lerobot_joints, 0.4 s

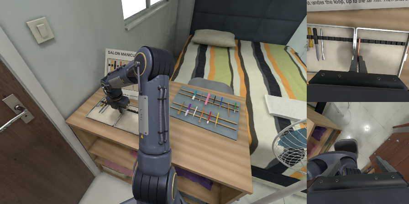R joints 24 -25 26 104 -9 98 -2, 240 -259 322, 0 0 -100, 0 -100 0, 110. L joints 51 22 -57 95 36 53 -76, 49 650 53, 9 8 -99, 70 -71 1, 4. Torso joints 442. Base. Head 67 44. Camera 2 77 660, 28 66 -70, 92 -39 0
{"right_j1.pos": 24.5, "right_j2.pos": -24.7, "right_j3.pos": 26.3, "right_j4.pos": 104.2, "right_j5.pos": -9.4, "right_j6.pos": 98.1, "right_j7.pos": -1.6, "right_grip.pos": 100, "left_j1.pos": 51.1, "left_j2.pos": 21.7, "left_j3.pos": -56.8, "left_j4.pos": 95.5, "left_j5.pos": 36.4, "left_j6.pos": 52.9, "left_j7.pos": -76.0, "left_grip.pos": 4, "t1.pos": 442.2, "forward.pos": 0.0, "left.pos": 0.0, "turn_left.pos": 0.0, "pan.pos": 67.2, "tilt.pos": 44.3}

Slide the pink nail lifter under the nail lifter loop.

{"right_j1.pos": 24.5, "right_j2.pos": -24.7, "right_j3.pos": 26.3, "right_j4.pos": 104.2, "right_j5.pos": -9.4, "right_j6.pos": 98.1, "right_j7.pos": -1.6, "right_grip.pos": 100, "left_j1.pos": 68.6, "left_j2.pos": 30.4, "left_j3.pos": -52.5, "left_j4.pos": 83.2, "left_j5.pos": 44.0, "left_j6.pos": 60.7, "left_j7.pos": -84.9, "left_grip.pos": 0, "t1.pos": 442.0, "forward.pos": 0.0, "left.pos": 0.0, "turn_left.pos": 0.0, "pan.pos": 67.2, "tilt.pos": 44.3}
